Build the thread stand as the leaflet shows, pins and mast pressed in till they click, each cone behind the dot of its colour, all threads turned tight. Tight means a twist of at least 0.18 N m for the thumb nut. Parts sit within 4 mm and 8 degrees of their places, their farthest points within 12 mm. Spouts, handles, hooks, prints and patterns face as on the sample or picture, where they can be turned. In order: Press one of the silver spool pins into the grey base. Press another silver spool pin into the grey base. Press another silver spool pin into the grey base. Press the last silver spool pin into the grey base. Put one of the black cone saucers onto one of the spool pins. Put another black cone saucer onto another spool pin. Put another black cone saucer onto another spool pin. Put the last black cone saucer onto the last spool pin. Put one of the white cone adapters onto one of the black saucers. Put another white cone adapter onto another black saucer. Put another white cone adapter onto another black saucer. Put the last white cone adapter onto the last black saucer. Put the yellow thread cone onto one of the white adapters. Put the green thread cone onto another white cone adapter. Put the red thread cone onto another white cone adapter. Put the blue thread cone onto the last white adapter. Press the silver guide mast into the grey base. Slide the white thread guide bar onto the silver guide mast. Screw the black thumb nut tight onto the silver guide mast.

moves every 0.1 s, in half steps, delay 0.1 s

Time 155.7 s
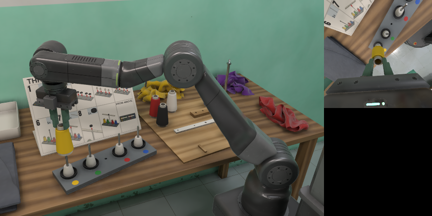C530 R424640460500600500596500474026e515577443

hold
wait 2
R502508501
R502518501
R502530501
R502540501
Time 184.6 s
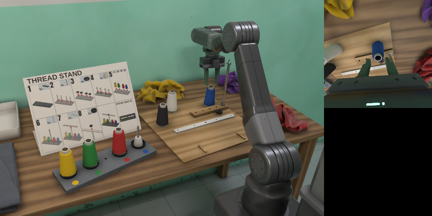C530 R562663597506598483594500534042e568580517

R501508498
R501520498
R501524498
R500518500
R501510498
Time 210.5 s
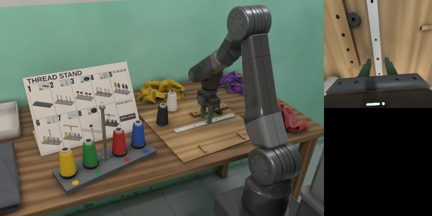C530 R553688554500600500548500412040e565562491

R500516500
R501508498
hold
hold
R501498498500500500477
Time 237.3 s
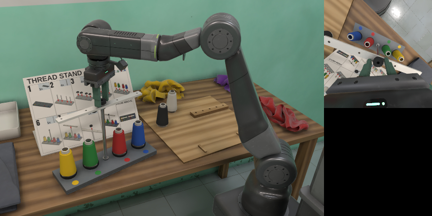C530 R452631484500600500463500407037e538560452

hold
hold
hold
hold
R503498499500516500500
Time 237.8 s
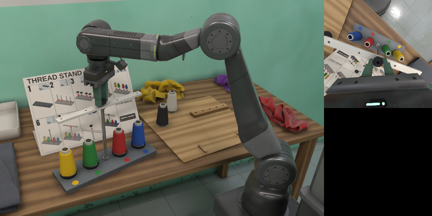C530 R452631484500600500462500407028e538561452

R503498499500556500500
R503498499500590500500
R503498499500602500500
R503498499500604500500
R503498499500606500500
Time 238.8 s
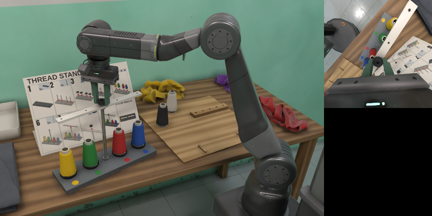C530 R452631484500600500406500534028e538560452

R500498500500606500500
R500498500500606500500
R500498500500606500500
R500498500500606500500
R500498500500606500500
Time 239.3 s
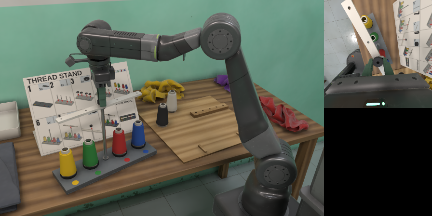C530 R452631484500600500476500597028e538561452

R500498500500606500500
R500498500500606500500
R502498501499606502500
R501498503501606503500
R501498503502606501500
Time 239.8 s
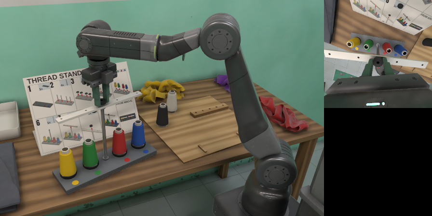C530 R452631483501600500560500580028e538561452

R502498501500606500500
R502498501500606500500
R501498503502606501500
R501498503502606501500
R502498501500606500500
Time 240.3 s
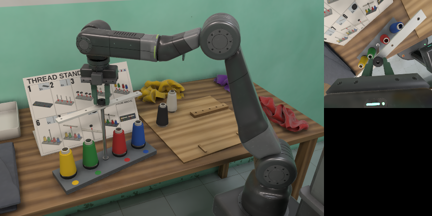C530 R452631483500600500599500486028e538561452

R502498501500606500500
R504498502502606501500
R504496502500606500500
R504496502500606500500
R504498502500590500510
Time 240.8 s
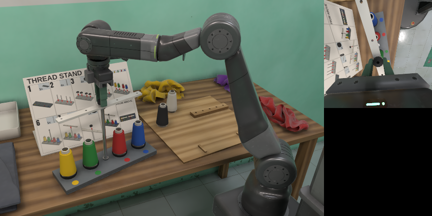C530 R452631483500600500544500410028e538561452

R504498502500550500509
R502498501500500500500
R503498499500446500500
R504498500500410500500
R503500499500396500500
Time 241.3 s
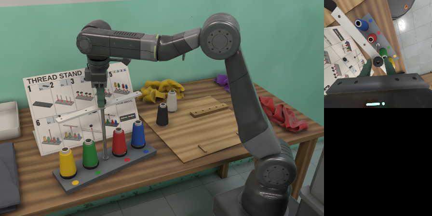C530 R452631484500600500521500402037e538561452

R502500501500394500500
R502500501500394500500
R503498499500394500500
R503498499500394500500
R503498499500394500500
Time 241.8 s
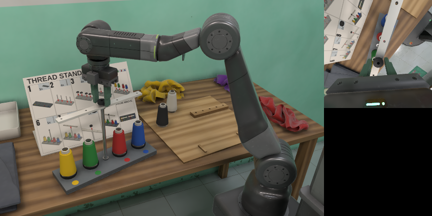C530 R452631484500600500592500462037e538561452

R503498499500394500500
R503498499500394500500
R503498499500394500500
R503498499500394500500
R503498499499394502500
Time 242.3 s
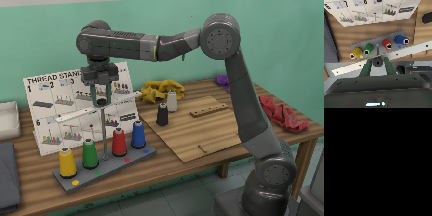C530 R452631484500600500588500547037e538561452

R503498499500396500500
R502498501500396500500
R500500500500394500500
R502500501500394500500
R503498499500394500500
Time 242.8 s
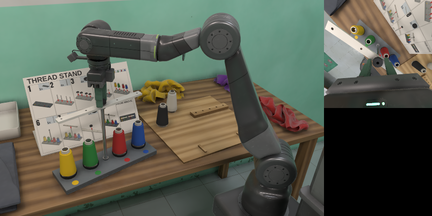C530 R452631484500600500501500600037e538561452

R503498499500394500500
R503498499500394500500
R503498499500394500500
R503498499500394500500
R503498499500394500500
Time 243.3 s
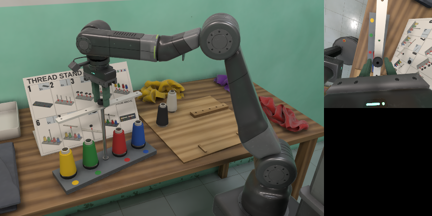C530 R452631484500600500418500557037e538561452

R503498499500396500500
R503498499499396502500
R502498501499394502500
R502498501500394500500
R503500499500394500500
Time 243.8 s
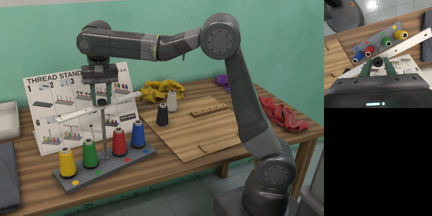C530 R452631484500600500407500464037e538561452

R503500499500394500500
R503498499500410500500
R503498499500450500500
hold
hold
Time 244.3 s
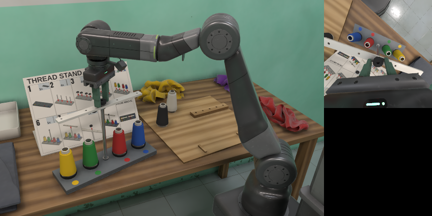C530 R452631483501600500461500408037e538561452

R502498501499502502463
hold
R503498499500500500500
hold
hold
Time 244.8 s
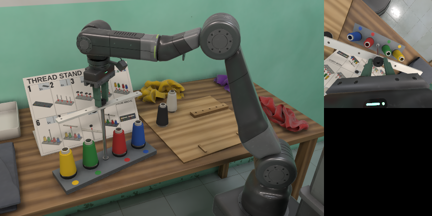C530 R452631483500600500462500408029e538561452

hold
R502498501500502500500
R502498501502538501500
R503498499502582501500
R503498499500606500500
R503498499500612500500
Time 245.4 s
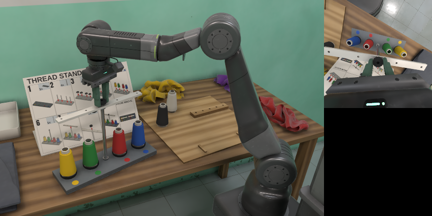C530 R452631484500600500437500423028e538561452

R503498499500614500500
R503498499500614500500
R503498499500614500500
R503498499500614500500
R503498499500612500500
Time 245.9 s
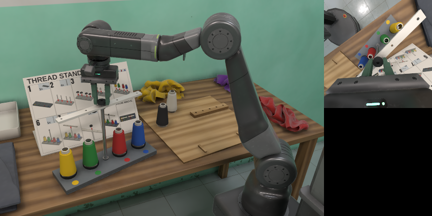C530 R452631484500600500401500516028e539560452

R503498499500612500500
R502498501498614499500
R500498500498614499500
R500498500500614500500
R502498501500614500500
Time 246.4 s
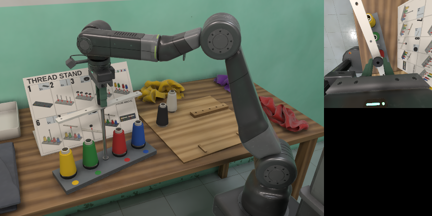C530 R452631484500600500464500593028e538561452

R502498501500614500500
R502498501500614500500
R502498501500612500500
R502498501500612500500
R502498501500614500500
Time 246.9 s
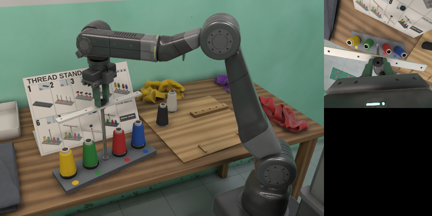C530 R452631483500600500562500578028e538561452

R502498501502614501500
R502498501502614501500
R502498501500614500500
R502498501500614500500
R502496501502614501500
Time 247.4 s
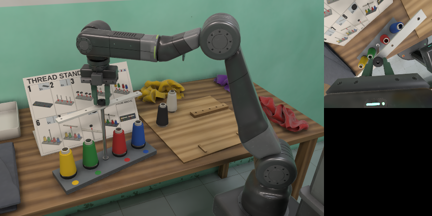C530 R452631483500600500599500485028e538561452

R502496501502612501500
R502496501500612500500
R502496501500614500500
R502496501502612501510
R502498501500576500509
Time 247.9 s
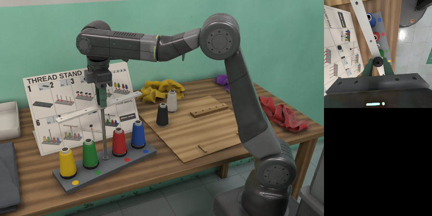C530 R452631483500600500546500411028e538561452

R502498501500528500500
R502498501500470500500
R503500499500424500500
R503500499500400500500
R503498499500394500500
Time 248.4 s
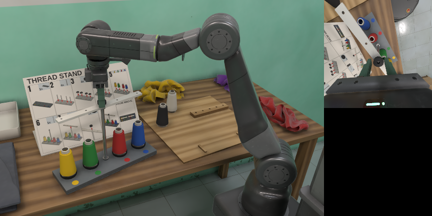C530 R452631484500600500521500402037e538561452

R503498499500394500500
R503498499499394502500
R503498499499394502500
R503498499500394500500
R503500499500394500500
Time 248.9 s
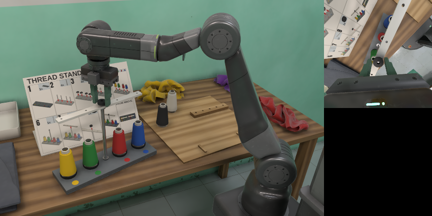C530 R452631484500600500596500471037e538561452

R503500499500396500500
R504498500500396500500
R503498499500394500500
R502498501500394500500
R502498501500394500500
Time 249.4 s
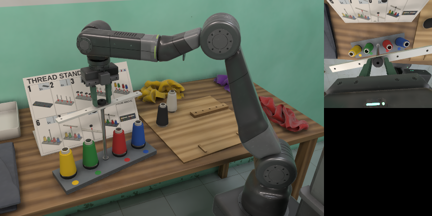C530 R452631484500600500578500563037e538561452

R503498499500394500500
R503498499500394500500
R503500499500394500500
R503500499500394500500
R503498499500394500500
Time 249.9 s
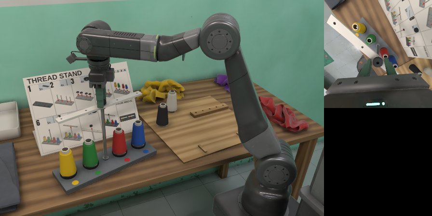C530 R452631484500600500491500600037e538561452

R503498499500396500500
R502498501500396500500
R502498501499394502500
R503498499499394502500
R503498499500394500500
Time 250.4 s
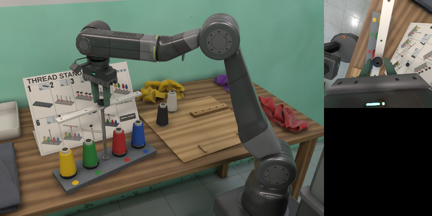C530 R452631484500600500413500548037e538561452

R503498499502394501500
R503498499500394500500
R503498499500394500500
R502500501500394500500
R502498501499394502500
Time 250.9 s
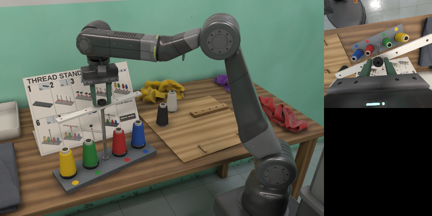C530 R452631484500600500411500454037e538561452

R503498499499398502500
R503498499500430500500
R503498499500470500500
hold
hold
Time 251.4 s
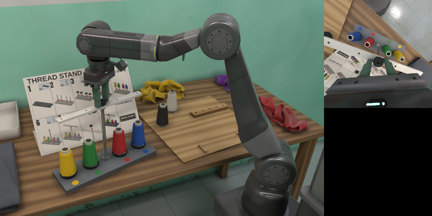C530 R452631484500600500461500408037e538561452

R503500499500502500463
hold
hold
hold
R502498501500502500500
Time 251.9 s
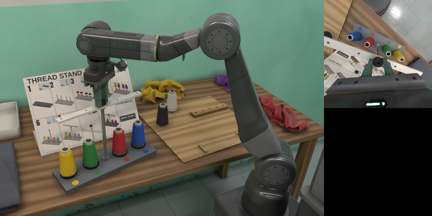C530 R452631483500600500462500408029e538561452

R502498501500534500500
R502498501500576500500
R502498501502600501500
R503498499500606500500
R502498501500606500500
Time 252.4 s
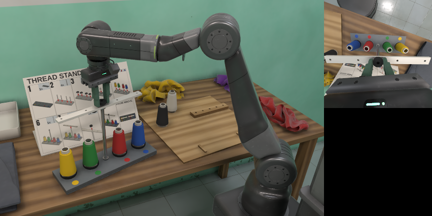C530 R452632483500600500425500434028e538561452

R502498501500606500500
R502498501500606500500
R502498501500606500500
R502498501500606500500
R502496501500606500500
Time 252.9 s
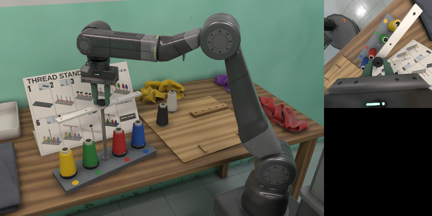C530 R452632484500600500403500526028e538561452

R502496501500606500500
R502496501500606500500
R502496501500606500500
R502496501500606500500
R502496501500606500500
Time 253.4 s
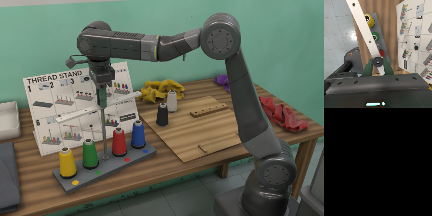C530 R452632484500600500458500591028e538561452

R502496501500606500500
R502496501500606500500
R502496501500606500500
R502496501500606500500
R502496501500606500500
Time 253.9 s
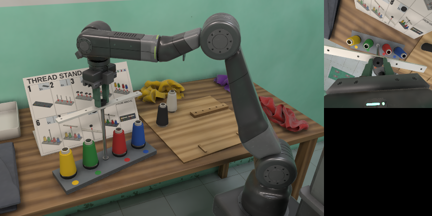C530 R452632483500600500560500580028e538561452

R502496501500606500500
R502496501500606500500
R502496501500606500500
R502496501500606500500
R502496501500606500500
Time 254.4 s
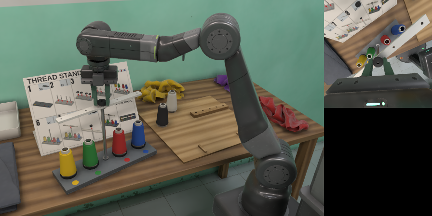C530 R452632483500600500600500495028e538561452

R502496501500606500500
R502496501500606500500
R502496501500606500500
R502496501500606500500
R502496501500604500510
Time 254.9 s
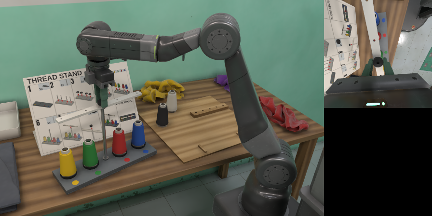C530 R452632483500600500560500420028e538561452

R502496501500570500508
hold
R503498499500470500500
R503500499500424500500
R503500499500400500500
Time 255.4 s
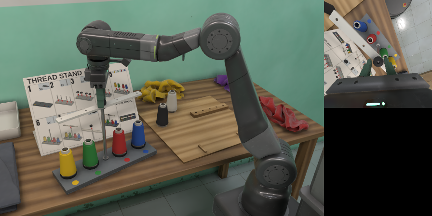C530 R452632484500600500513500401036e538561452

R503498499500394500500
R503498499500394500500
R503498499500394500500
R503498499500394500500
R503498499500394500500
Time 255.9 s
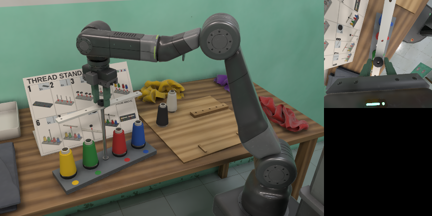C530 R452632484500600500588500453036e538561452

R502498501500394500500
R502500501500396500500
R503500499500396500500
R503498499500394500500
R503498499500394500500
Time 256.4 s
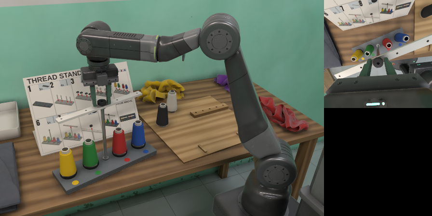C530 R452632484500600500593500537036e538561452

R503498499500394500500
R503498499500394500500
R503498499500394500500
R502498501500394500500
R502498501500394500500
